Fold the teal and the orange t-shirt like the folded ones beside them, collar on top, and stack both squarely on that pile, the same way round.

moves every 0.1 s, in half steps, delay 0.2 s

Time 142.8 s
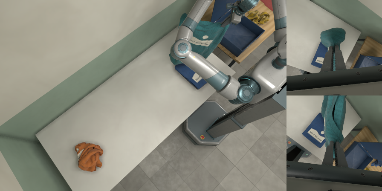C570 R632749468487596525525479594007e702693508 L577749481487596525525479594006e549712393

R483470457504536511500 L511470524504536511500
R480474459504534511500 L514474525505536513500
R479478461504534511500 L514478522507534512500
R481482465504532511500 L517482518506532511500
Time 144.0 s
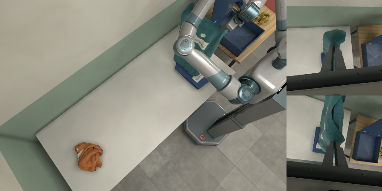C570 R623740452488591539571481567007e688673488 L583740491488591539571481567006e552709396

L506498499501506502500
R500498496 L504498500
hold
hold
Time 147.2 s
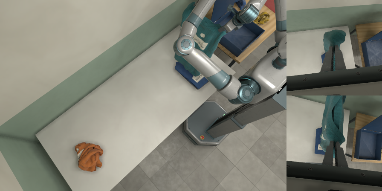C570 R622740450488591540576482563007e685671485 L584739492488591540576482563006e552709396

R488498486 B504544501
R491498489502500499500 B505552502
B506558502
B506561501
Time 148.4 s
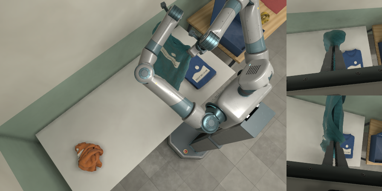C570 R564740408488591541575481564007e630671447 L526739449488591540575481564006e498709355

B501510500
hold
hold
hold
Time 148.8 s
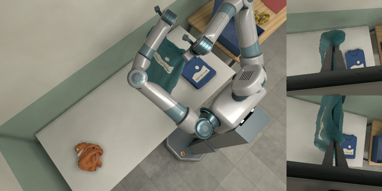C570 R558739403488591541575481564007e622671441 L520739444488591541575481564006e490709349

hold
hold
hold
hold
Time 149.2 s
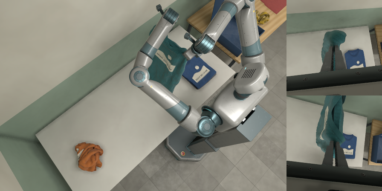C570 R560740404488591540575482564007e622671440 L521739446488591540575482564006e490709349

hold
hold
hold
R500500496 L500500496
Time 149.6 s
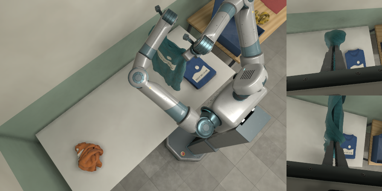C570 R558740403488591540575482564007e622671440 L520739445488591540575482564006e490709349

R495504491 L495502491
R490508485 L490508485500500500500
R486514478499500498500 L485514481
R480520472 L478522473497498499500
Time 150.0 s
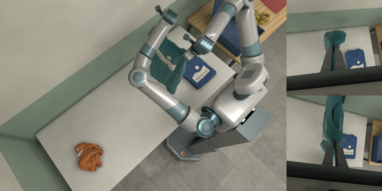C570 R558740403488591540575482564007e621671440 L520740445488591540575482564006e490709349

R473528467497498499500 L473528467
R466536459497498499500 L466536459496498497500
R460542453495498498500 L461544455496500497500
R453550448495498498500 L457550451496500497500
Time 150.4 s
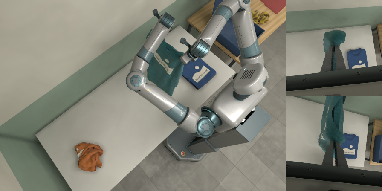C570 R555744399488591540574482564007e617672438 L516744441488591539574482565006e487711345

R450556447495498498500 L453556448495498498500
R450560447494498497500 L451562449494498497500
R451562449494500497500 L451564452493500495500
R452566451493500495500 L452566454493502495500e467546449
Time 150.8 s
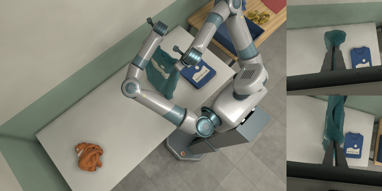C570 R547752391489592537573483566007e606676434 L509752433489592537574483565006e481717338

R452566454493502495500 L453566455493502495500e471544452
R453568453493502495500 L454568454493502495500e473546451
R454568454494502497500 L457568455493502495500e475546450
R457570455494502497500 L458570457494502494500e477544451
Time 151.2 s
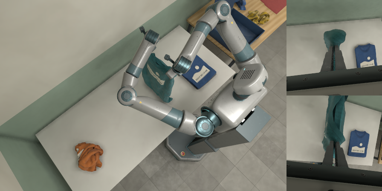C570 R538763384492594533573482566007e594682428 L500763425492594533573483566006e475725330

R456572458494500497500 L458570457494502494500e480548456
R459574459493500495500 L459572459493500495500e482548455
R460574460493500495500 L460572460493500495500e486546462
R464572463493502495500 L462570464494502497500e488540461
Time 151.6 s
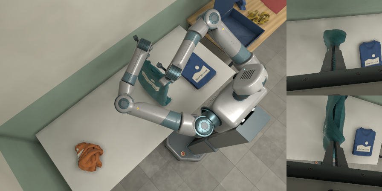C570 R530775376496595530573482566007e584690423 L493775418496595530574482565006e471732321

R468568467494502497500 L465568467494502497500
R472560470 L473560472495502496500
R477552474496500497500 L478552476
R484544479496500497500 L482540480496500497500
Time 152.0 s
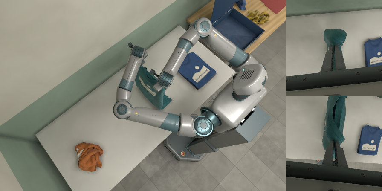C570 R524786371499596527573482566007e576700418 L487786413498596527574483566006e469739314

R487534484 L487534484
R492524490497500499500 L491522489
R496516493 L496516493
hold
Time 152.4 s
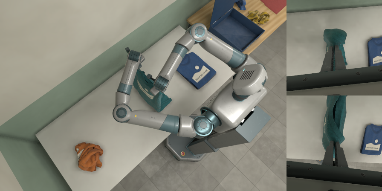C570 R520794367501597525573482566007e571706415 L482794409501597525573483566006e468743311

hold
hold
hold
hold
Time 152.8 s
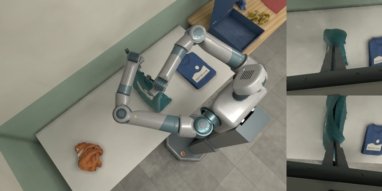C570 R520796367501597525573483566007e570708414 L482796409501597525573483566006e468744309

hold
Re499498498 L503496501
R505498502
hold
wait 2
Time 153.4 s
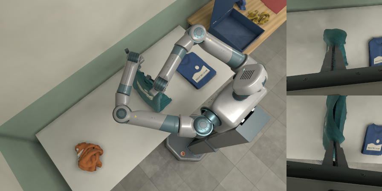C570 R520796367501597525573483566007e570707414 L482796409501597525573483566006e468744309

hold
hold
L504498500
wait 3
L505498502
R505498502 B500501500
R506498503 L506498503 B500502500
R508498502 L506496503 B500503500
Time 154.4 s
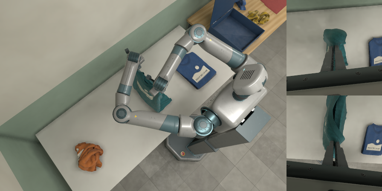C570 R520796367501597525573483566007e570707414 L482796409501597525573483566006e468744310

R508498502 L509496504 B500503500
R511496503 L510496506 B500504500
R513496507 L513496507 B500504500
R514496508 L514498508 B500505500
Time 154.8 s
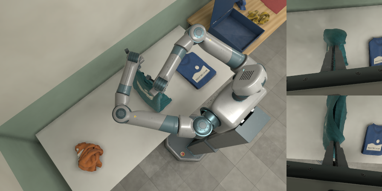C570 R519796367501597525573483566007e570707414 L482796409501597525573483566006e467744310

R515498510 L514498508 B501505500
R516498509 L516498509 B501506500
R517498511 L515498510 B500507500
R518498513 L517498511 B500507500
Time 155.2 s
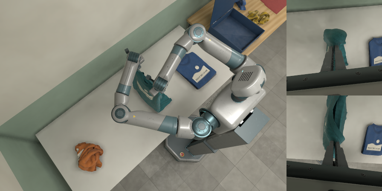C570 R519796367500597525573483566007e569707414 L482796409500597525573483566006e466744310

R520498512 L519496510 B500507500
R523498512 L521496513 B500508500
R522498515 L523496517 B500509500
R522498515 L523498517 B501510500
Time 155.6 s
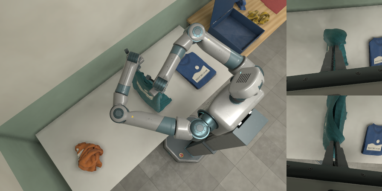C570 R519796367500597525573483566007e568706415 L481796408501597524573483566006e464744310

R523498517 L523498517 B501510500
R523498517 L523498517 B500510500
R526498518 L526498518 B500511500
R530496518 L530496518500500500500 B501512500
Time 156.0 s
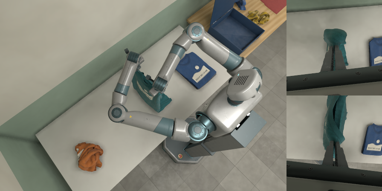C570 R519796367500597524573483566007e567706415 L481796408501597524573483566006e462744311

R531496519 L529496520 B501512500
R529498520 L528498521 B500512500
R529498523 L530498522 B500513500
R530498522e520494523 L532498521 B500513500
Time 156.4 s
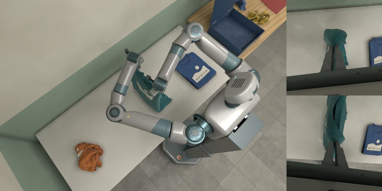C570 R519796366500597525573483566007e566705416 L481796408501597524573483566006e459744311

R532498521 L533498523 B501513500
R533498523 L533498523e512494534 B501514500
R534498525 L534496525 B501515500
R535498526 L534498525 B500515500
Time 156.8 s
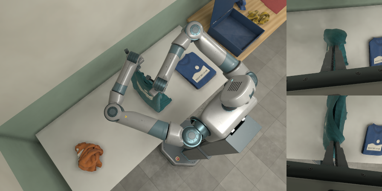C570 R519796366500597525573483566007e565704416 L481796408501597524573483566006e456744312

R537498525 L534498525 B500515500
R537498525 L537496525 B500515500
R538498527 L538496527 B501516500
R538498527 L536498528 B501516500
